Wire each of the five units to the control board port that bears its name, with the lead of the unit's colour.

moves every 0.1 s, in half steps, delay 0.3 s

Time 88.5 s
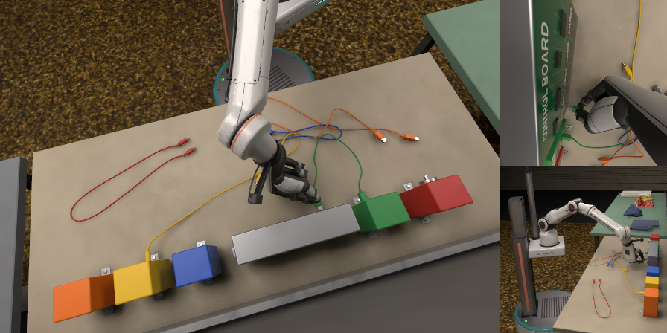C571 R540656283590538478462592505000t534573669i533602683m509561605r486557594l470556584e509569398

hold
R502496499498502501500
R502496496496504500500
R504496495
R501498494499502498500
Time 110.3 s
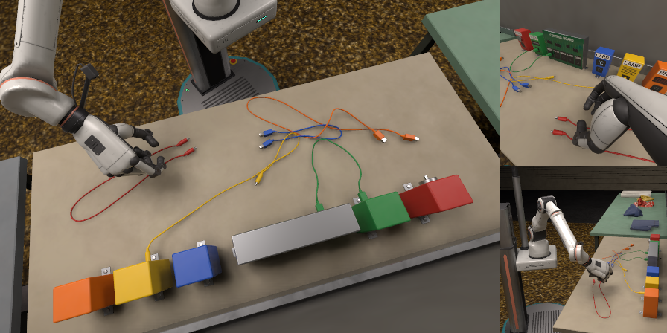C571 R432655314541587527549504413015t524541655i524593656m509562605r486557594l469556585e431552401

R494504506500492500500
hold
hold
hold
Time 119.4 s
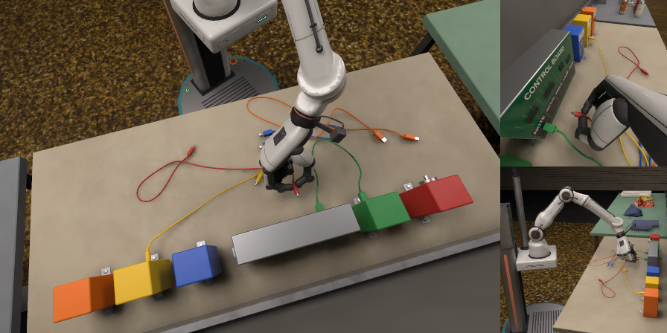C571 R527660289536583458407527475000t525552655i526578657m509565586r486562577l468560570e493544406

hold
hold
hold
hold
hold
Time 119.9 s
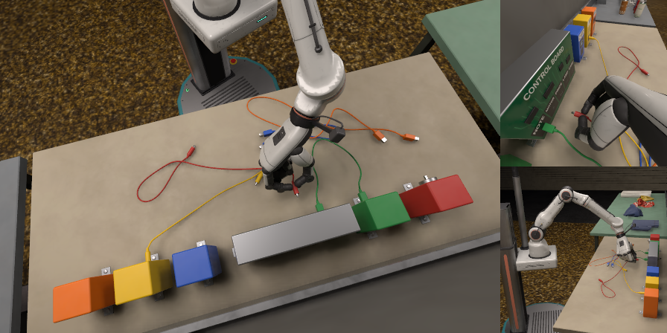C571 R526660289536583458407528475000t525552655i526578657m509564588r486561578l468559571e493544406

hold
R502510487506502501500
R505522471511502503500
R511520458515502505500t502514493i503487493m500500501l501500501
R511508453514502503500t502517491i503484491
R509500461508500502500t503519490i504482489
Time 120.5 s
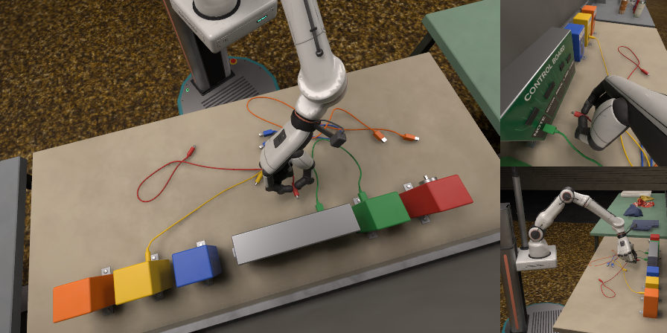C571 R527663286535585461407528477000t525552655i526578657m509564588r486561578l468559571e494548402

R505498474t504522488i504479487
R503496486t504524486i505477485
Rt503521488i504481488m500500499
Rt502517491i503485491m500501497r499501498l500501499
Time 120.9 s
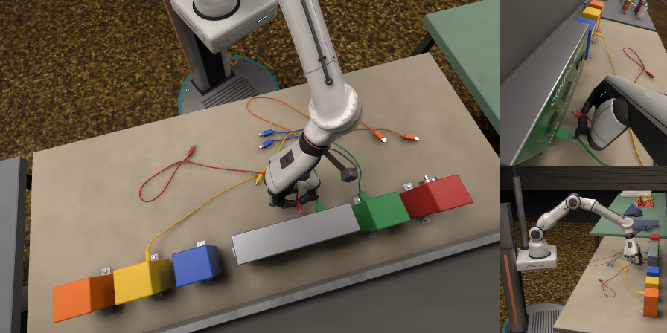C571 R529664278532589468406527480000t525552655i526578657m509564589r486561579l468559572e497556395

R499498503499500498500t502513493i502489494m500501498
Rr500500499l501500500
R498498501m500499501r500500501
hold
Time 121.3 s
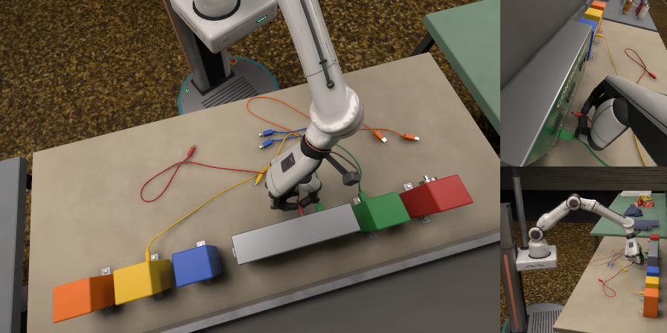C571 R529664277533589467406527480000t525552655i526577657m509565587r485562578l468560571e497557394

hold
R501500497500498500500
R500502493500496500500
R499502491
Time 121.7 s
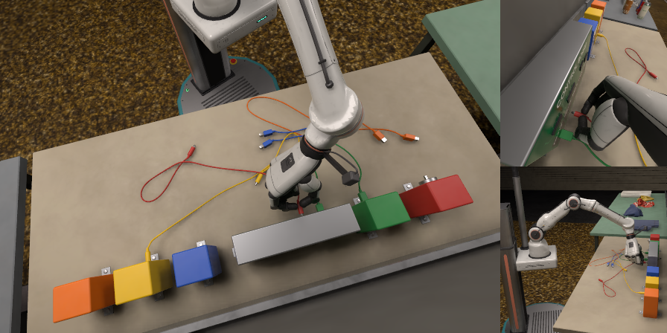C571 R529664277533588467406527480000t525552655i526578657m509564588r486562579l469560571e497557394

R502498492
R502496492
R502498492t503514493i503487493m500500501r500499500
R502498492t503517491i503484491l501500501
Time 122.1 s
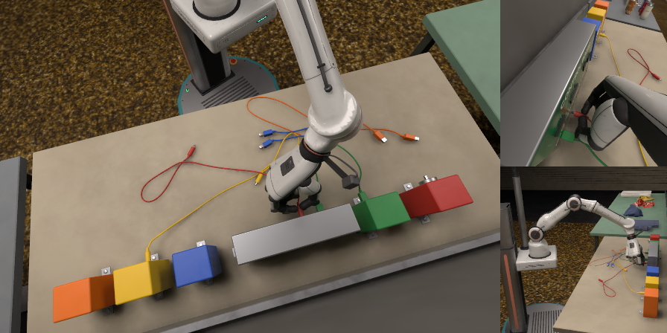C571 R529665275533589468406527478000t525552655i526578657m509564588r486562579l469560571e497559393

Rt504519490i504482490
Rt505522488i503479487
Rt506524486i504477485
Rt505527484i506475483
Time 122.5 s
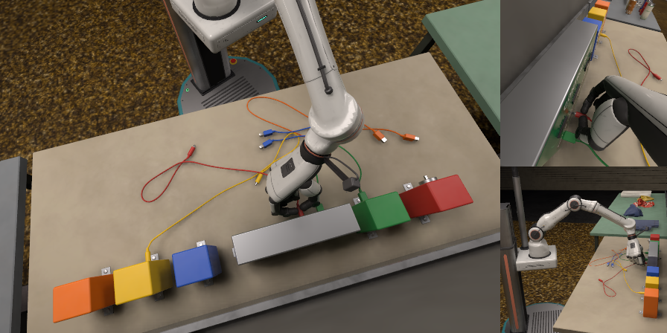C571 R530665274533589468406527478000t524552654i528578657m509564588r486561579l469560572e497560392

hold
R500496500
R499496506
R497496511
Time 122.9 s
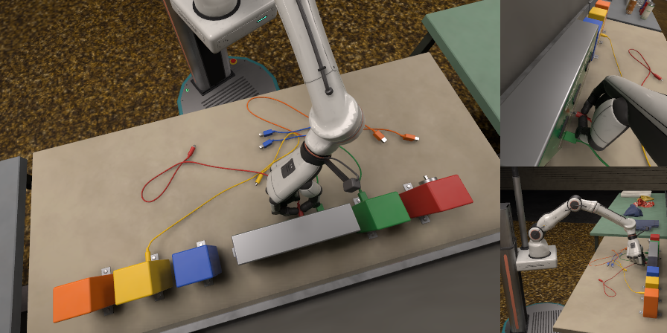C571 R530665274533589468406527478000t524552655i526577657m509564588r486561579l469560572e497560392

Rt504524486i504480487r500501499l500500499
Rt504520489i504483490m500501498r499502498l500501498
Rt503515492i502487493
R499498503t503513493i502489494
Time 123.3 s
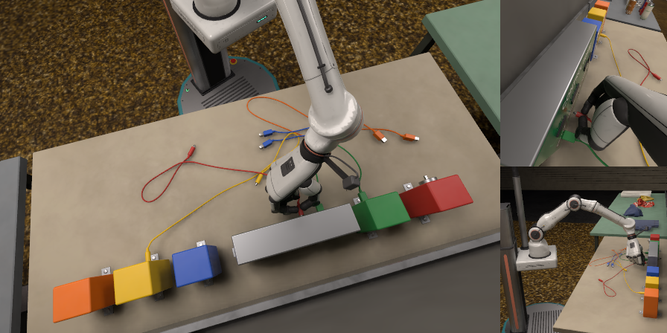C571 R529665275533588468406527478000t524552655i526577657m509564588r486561579l469560572e497559393

Rm500500501r500499500l501499501
hold
hold
hold
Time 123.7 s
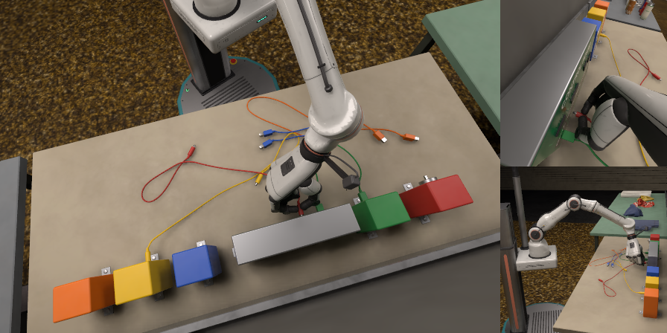C571 R530665275533589468406527478000t525552655i526577657m509565587r485562578l468560570e497559393

hold
R497500499498496501500
R497502499497492499500m500499501r500500501l501500501
R497502499497490499500
R497500499497492499500
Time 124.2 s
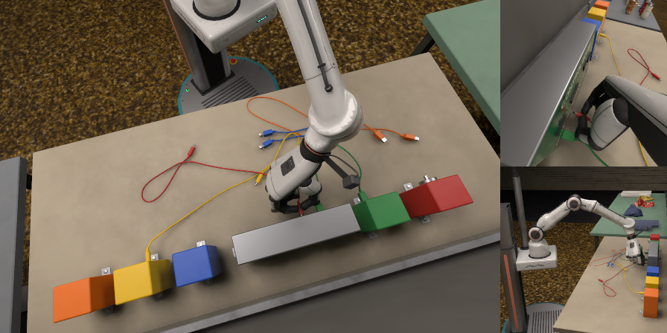C571 R530665275533589468406527478000t525552655i526577657m509565588r485561578l468560571e497558393

R500500496
R500498493500498500500
R500498493
R502496492t503515492i503488493
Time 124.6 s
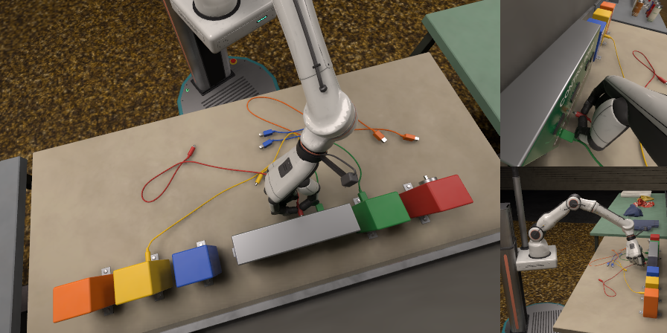C571 R529666275535588468408527472000t525552655i526577657m509564588r486561579l469560572e496557393

R502496492t503517490i503485491
Rt504520489i504482489
Rt505522487i504480487
Rt505525486i505478485
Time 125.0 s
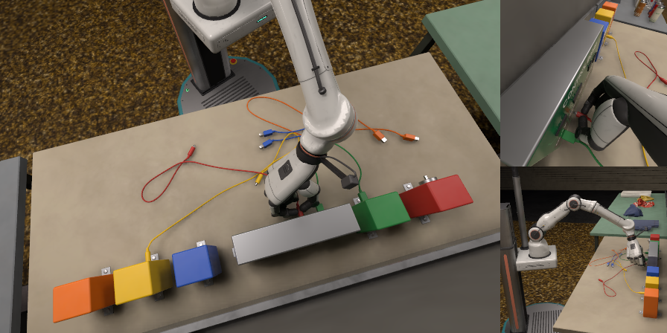C571 R530666274536588469408527471000t524552655i527578657m509564589r486561579l469560572e496559392

R500496496t506527484i506475483
R498496504
R496496509
R496498509
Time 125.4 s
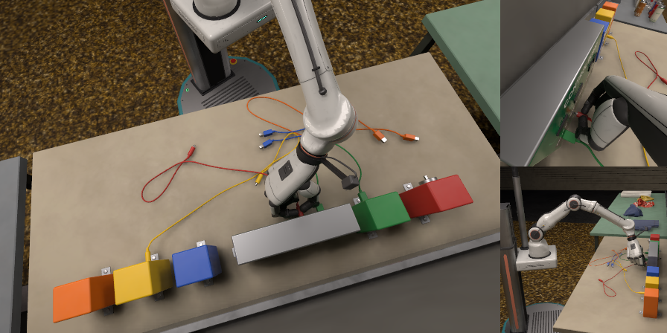C571 R530666273536588469408527471000t524552654i526578657m509564589r486561579l469560572e496559392

Rt503524486i504480488r500500499
Rt503520489i503484491m500501498r500501498l500501498
Rt502516491i502488493m500501497r500501497
Rt502513493i501489494m500501499r499501499l500500499
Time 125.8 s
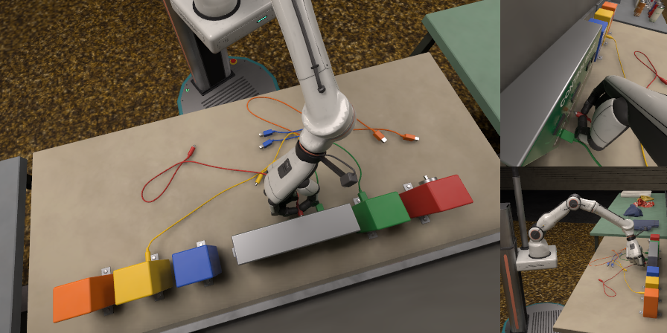C571 R529666274536588469408527471000t525552655i526577657m509564589r486561579l469560572e496557393

Rm500500501l501499501
hold
R499496503r500499501
R501494502
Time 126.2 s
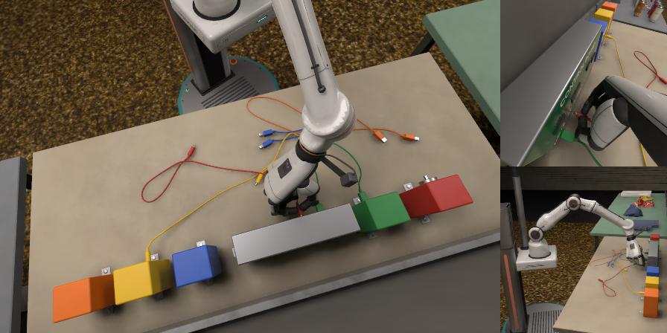C571 R529666275536588469408527471000t525552655i526577657m509565587r485562577l468560570e496557393

R501492502500502500500
R501490502
R502492499
R502494496
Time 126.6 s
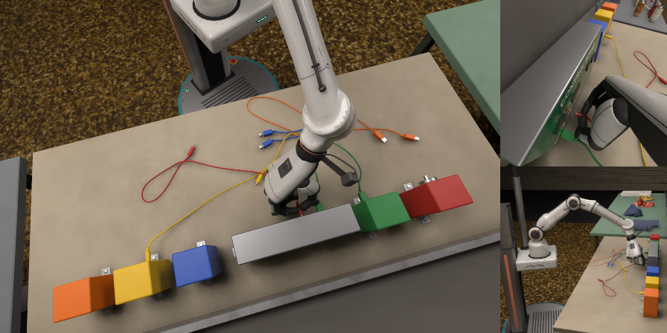C571 R529665275536588469408527471000t525552655i526577657m509565588r485561579l468559571e496557393

R501498494
R502498492
R502496492t502514492i502488493m500499501l501500501
Rt503517490i503485491
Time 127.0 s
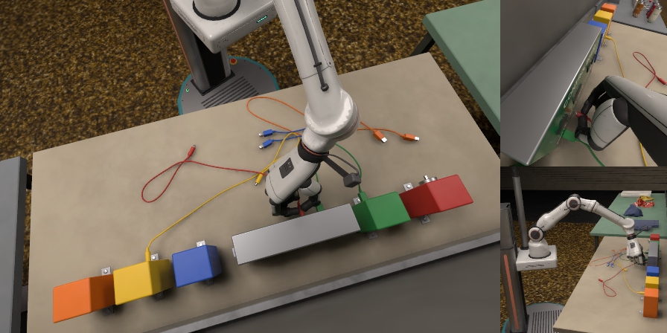C571 R530664274535588469408527472000t525552655i526577657m509565588r485561579l468559571e496558393

R501498497t504520489i504483490
Rt504522487i504480487
Rt505525486i505478486
R501498497500502500500t505527484i505476484
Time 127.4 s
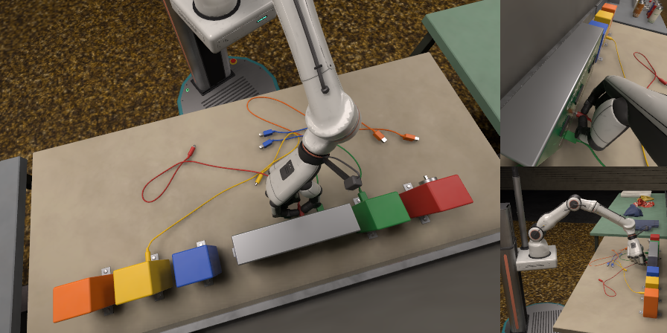C571 R530664273535588469408527472000t525552655i526577657m509564589r485561579l469559572e496559392

R504496491500506500500
R505496485499508498500
R507494481499508498500
R506492480498506501500t504526485i505475482
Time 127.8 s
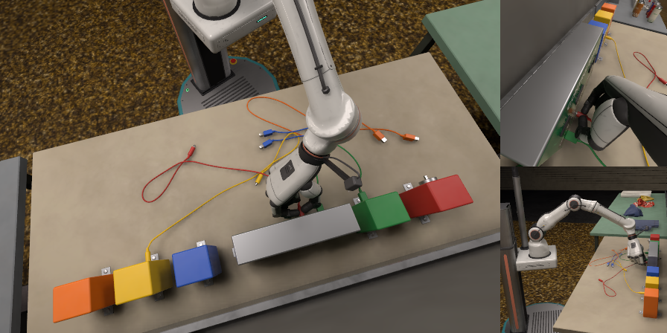C571 R530664273535588468407527474000t524552655i526578657m509564589r485561579l469559572e497560392

R506494480498504501500
hold
hold
hold
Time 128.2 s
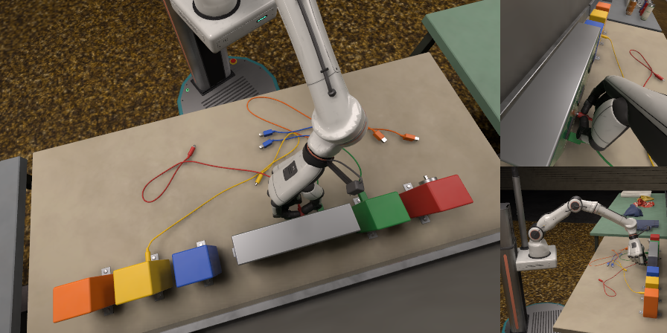C571 R531664272533588466406527479000t521553654i526578657m509564589r485561579l469559572e498562391

hold
R504494488
hold
hold
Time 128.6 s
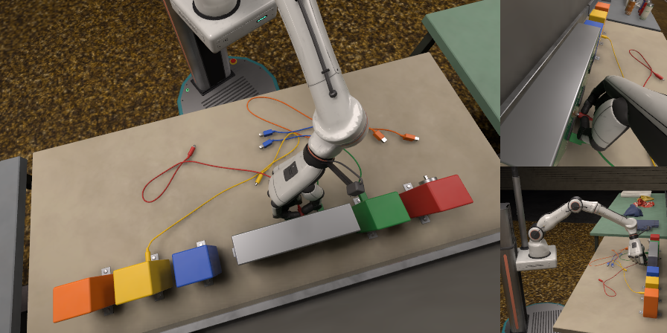C571 R531664271533588466406527479000t520553654i526578657m509564589r485561579l469559572e498562391

R504496488
hold
hold
R502496499t505515493i503485491
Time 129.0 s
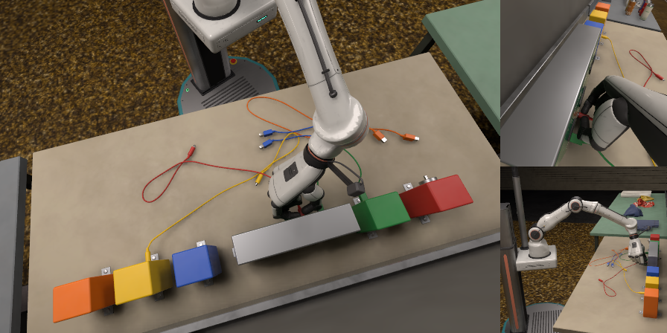C571 R531664271533588466406527479000t520553654i526578657m509564589r485561579l469559572e498562390

R499496506t500501499i500498499l500500501
R500496504t499499500i499501500l500500501
Rt499498500i498502500l501500500
R500500504t499498500i499502500l501500500
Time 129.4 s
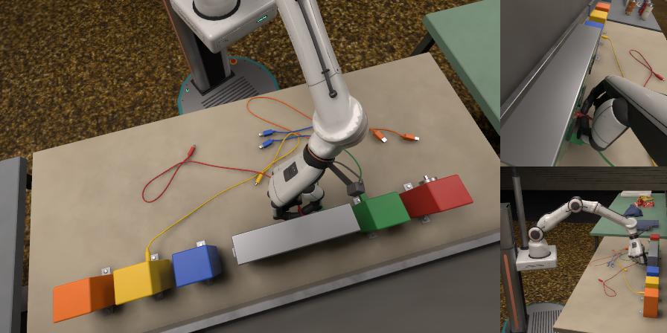C571 R530664271533588466406527479000t521552654i528578658m509564589r485561579l468559572e498561391

Rt500497500i500502500
R498500508497500499500t501492500i499510499m500499505r500499502l500499502
R497500514494500499500t503492500i499513498m500498510r500497509l501497507
R497500521492500498500t503495500i498510499m500497511r500498506l501498505
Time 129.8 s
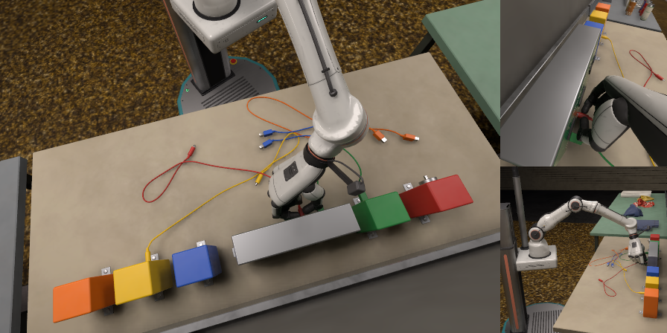C571 R531664271533588466406527479000t520550654i526581658m509564589r485561579l468559572e498561391

R496502524491498496500t503498500i499502500m500499510r501496506l502498508
R497502521492498498500m500501507r501497505l501499506
R497500518494500499500r500498505l501499506
R498500515496500498500i500499500
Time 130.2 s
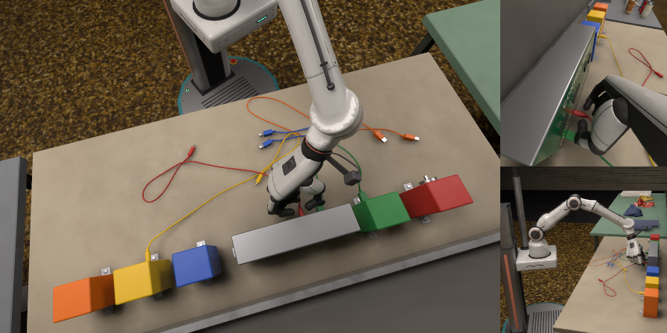C571 R531664275535585461407527477013t523543654i524593656m509561601r486558586l469556579e497556395

R497502511496500498500r500501502
R497500507r500501502
Rm500500501r500501502
hold
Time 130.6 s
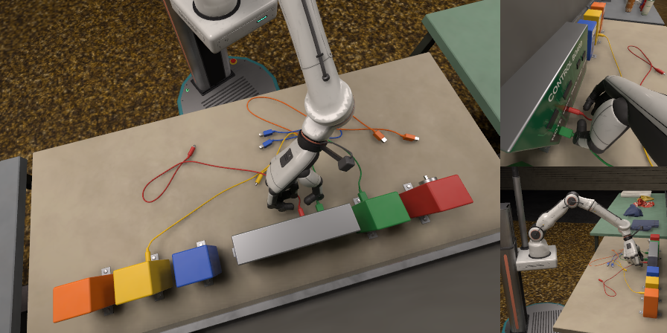C571 R530665278536584458407528475013t524542654i524591657m509562605r486556591l470555584e496554397

hold
Rt500505500i501495500
hold
Ri501495500
Rt500502500i500495500
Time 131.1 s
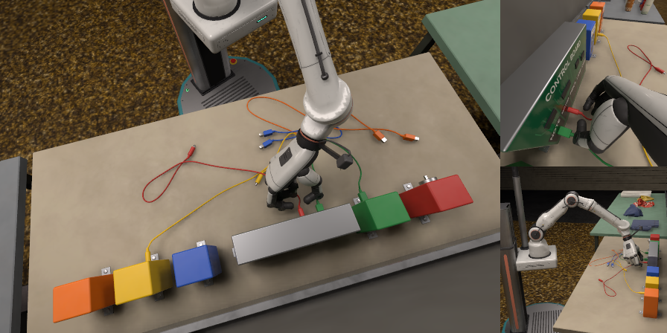C571 R530665278536583458407528475012t524543654i525590657m509562605r486557593l470555585e496553397

Rt500502500i500495500
Rt500502500i500495500
Rt500503500i501495500
Rt500504500i501495500
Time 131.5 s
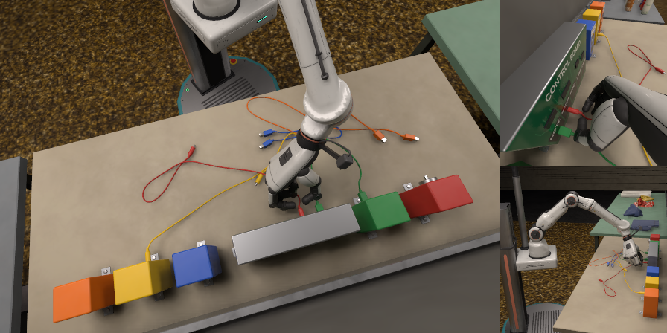C571 R530665278536583458407528475004t525547655i525583657m509562605r486557593l470555585e496553397

Rt500504500i501495500
Rt500505500i500500499
Rt500505500
Rt500505499
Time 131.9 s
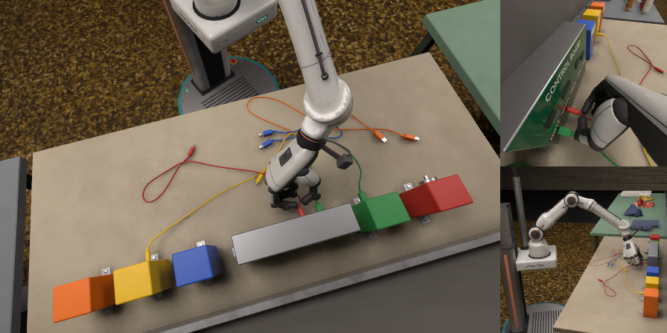C571 R530665278536583458407528475000t525550655i526579657m509562605r486557593l470555585e496553397

Rt500505499
Rt500505499
hold
Rt500505499
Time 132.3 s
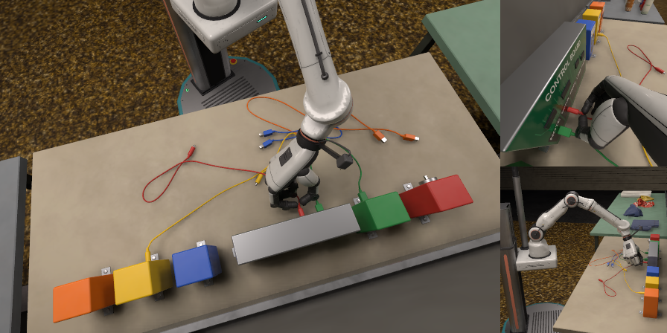C571 R530665278536583458407528475000t524554655i526580656m509562605r486557593l470555585e496553397

R501496497500502500500t500505500
R504496491500508500500
R506494487498510501500t501500499i500499500
R508492483498510501500t503509494i502490495m500500498r500500498l501500498
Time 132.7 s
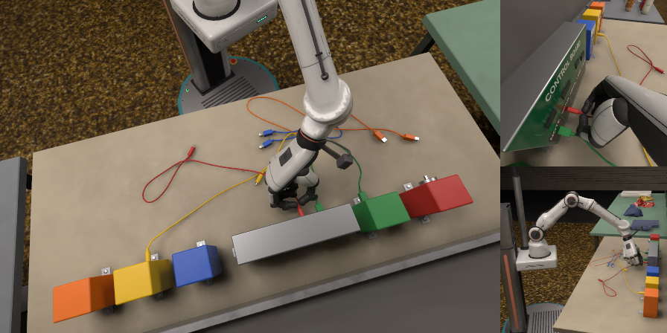C571 R530665278536583458407528476000t524557655i526580657m509562605r486557593l470555585e496553397

R508492483500508500500t505519488i504480489m500499495r500500496l501500496
R508492486500506500500t506527483i505474483r500500496
R506490487497504499500i506475484m500500495r500500496l501501496
Rm500500495r500500496l501501496
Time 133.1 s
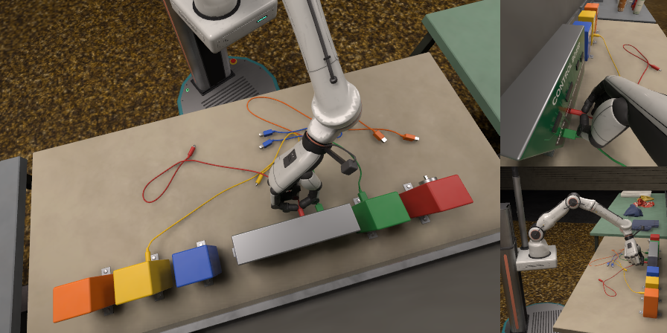C571 R531665275532584455405527484000t522558655i526580656m509562603r486557591l470556583e499557395

Rr500501496
Rm500500496r500501496l500501497
Rm500500496r499501496l500501497
R502492492500496500500
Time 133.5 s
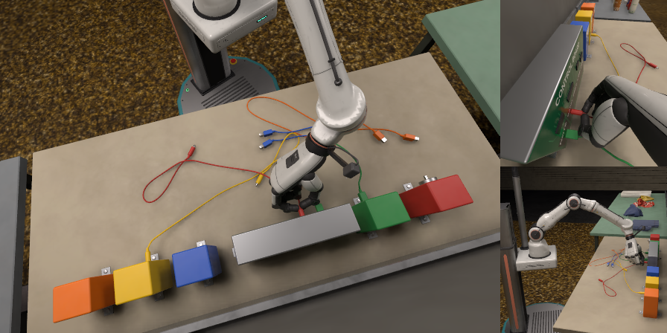C571 R531664275531583454405528486000t521559654i526581656m509562597r486557586l470557578e499558395

R500494496500490500500m500500496r499501497l500501497
R497498499497488499500
R496500505497490499500m500501497r500502498l500501498
R499498506500494500500
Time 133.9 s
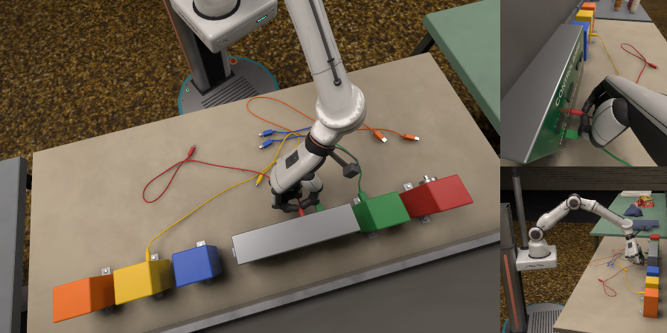C571 R531664275532584456405528483000t521559654i526580656m510562593r486558582l469558575e499557395

R499496506500496500500m500502498r500502499l500501499
hold
R499496503
hold
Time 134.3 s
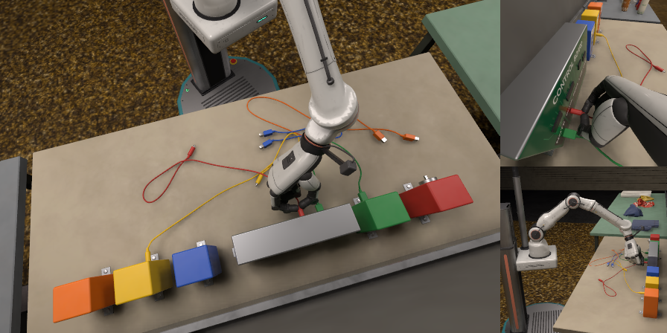C571 R531665276534583457406528479000t522559654i526580656m510563589r486560580l469559573e497555396

Rt506522486i505479487m500500502l501499501
Rt504507494i502491494m499498507r500498503l500500503
Rt502489500i499507499m499499508r500498509l502496507
Rt502482502i498512500m500499508r500498512l501498506
Rt501481503i498514501r500499509
Rt500489501i499508502m500500503r500499506l500500502
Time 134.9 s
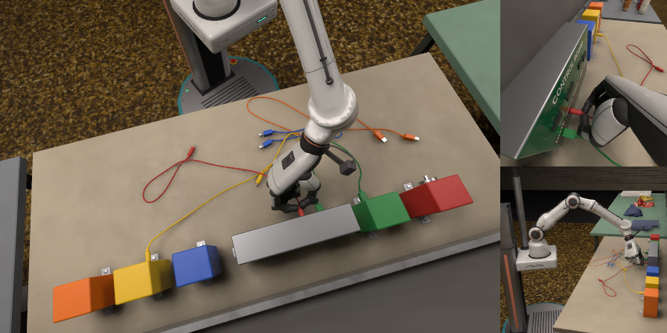C571 R531665276535583457406528478000t523558654i526580656m509562593r486559582l469559574e497555396

Rt500498499i500502501m500500507l500500502
Rl500500502
R498484504i500499500m500500505l500500502
R496462509l500500502
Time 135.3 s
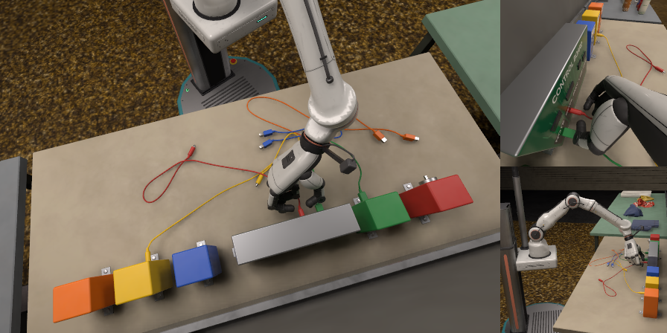C571 R531665276535583457406528478017t524539656i524593656m509562600r486557593l469557580e497555396

R503442524498496501500
R516436542499488503500l501499502
R538444554498482504500
R562462555496476505500
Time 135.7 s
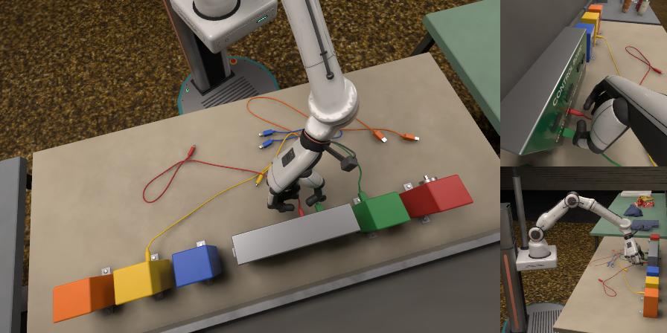C571 R531659277535583456407528478015t524541655i524593657m509562606r486557594l469556583e496551400

R579480552494472506500
R585484551494468506500
R582488548494466506500
R576492547494466506500
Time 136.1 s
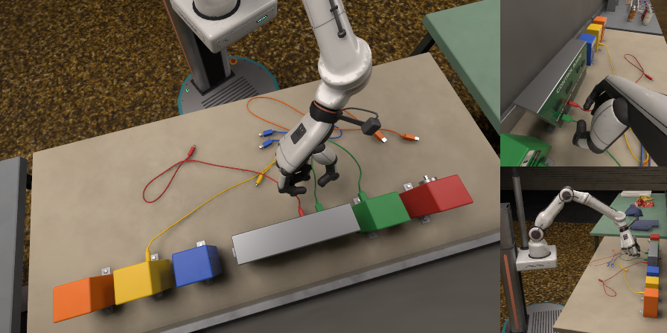C571 R539650287538583459409524465015t524541655i524593657m509562606r486557594l470556584e496544408

R572496545494466506500
R572500545494466506500
R572506547494466506500
R569508547494466506500
